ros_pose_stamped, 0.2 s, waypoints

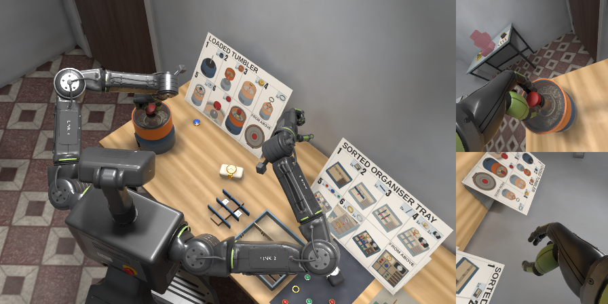R 499 -331 357, 64 -54 -55, 64 77 0, 46, tips 15 16 124, 24 77 125, 6 77 126, -10 40 66, -21 39 60. L 482 222 188, 1 3 -100, -7 -100 -3, 31, tips 15 -25 124, 24 -69 126, 7 -72 126, -10 -40 66, -21 -39 59. Base. Camera -410 -533 1522, 51 26 -82, 44 -90 -1
right_pose: {position: {x: 0.4995, y: -0.3306, z: 0.3566}, orientation: {x: 0.301, y: 0.826, z: -0.164, w: 0.447}}
right_gripper: {position: 0.0457}
right_thumb: {thumb_x: 0.0148, thumb_y: 0.0165, thumb_z: 0.1243}
right_index: {index_x: 0.0239, index_y: 0.0772, index_z: 0.1253}
right_middle: {middle_x: 0.0062, middle_y: 0.0771, middle_z: 0.1256}
right_ring: {ring_x: -0.0098, ring_y: 0.0404, ring_z: 0.0661}
right_little: {little_x: -0.0213, little_y: 0.0386, little_z: 0.0599}
left_pose: {position: {x: 0.4817, y: 0.2222, z: 0.1875}, orientation: {x: -0.999, y: 0.037, z: -0.005, w: 0.015}}
left_gripper: {position: 0.0305}
left_thumb: {thumb_x: 0.0146, thumb_y: -0.0249, thumb_z: 0.1245}
left_index: {index_x: 0.0239, index_y: -0.0688, index_z: 0.1260}
left_middle: {middle_x: 0.0068, middle_y: -0.0719, middle_z: 0.1259}
left_ring: {ring_x: -0.0099, ring_y: -0.0403, ring_z: 0.0657}
left_little: {little_x: -0.0213, little_y: -0.0387, little_z: 0.0590}
base: {forward: 0.0000, left: 0.0000, turn_left: 0.000}

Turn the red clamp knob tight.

right_pose: {position: {x: 0.4993, y: -0.3302, z: 0.3572}, orientation: {x: 0.301, y: 0.826, z: -0.163, w: 0.448}}
right_gripper: {position: 0.0454}
right_thumb: {thumb_x: 0.0154, thumb_y: 0.0163, thumb_z: 0.1251}
right_index: {index_x: 0.0239, index_y: 0.0777, index_z: 0.1253}
right_ring: {ring_x: -0.0098, ring_y: 0.0404, ring_z: 0.0659}
right_little: {little_x: -0.0209, little_y: 0.0391, little_z: 0.0595}
left_pose: {position: {x: 0.4807, y: 0.2213, z: 0.1887}, orientation: {x: -0.992, y: 0.128, z: -0.006, w: 0.015}}
left_gripper: {position: 0.0155}
left_thumb: {thumb_x: 0.0156, thumb_y: -0.0309, thumb_z: 0.1235}
left_index: {index_x: 0.0229, index_y: -0.0658, index_z: 0.1250}
left_middle: {middle_x: 0.0058, middle_y: -0.0669, middle_z: 0.1249}
left_ring: {ring_x: -0.0099, ring_y: -0.0403, ring_z: 0.0636}
left_little: {little_x: -0.0213, little_y: -0.0397, little_z: 0.0580}
base: {forward: 0.0001, left: 0.0000, turn_left: 0.000}
